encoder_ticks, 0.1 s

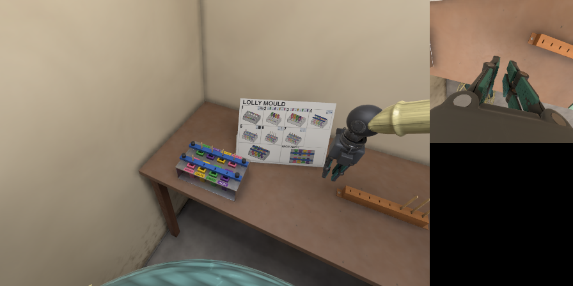R joints 126 34 36 113 109 51 63, 685 -186 200, 2 1 -100, -8 -100 -1, 18. Torso joints 729. Base. Camera 126 30 780, 66 26 -71, 37 -93 0
3485,2438,2459,3336,3287,2632,2767,18,729,0,0,2048

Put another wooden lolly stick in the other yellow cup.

3496,2488,2435,3323,3280,2648,2710,18,729,0,0,2048
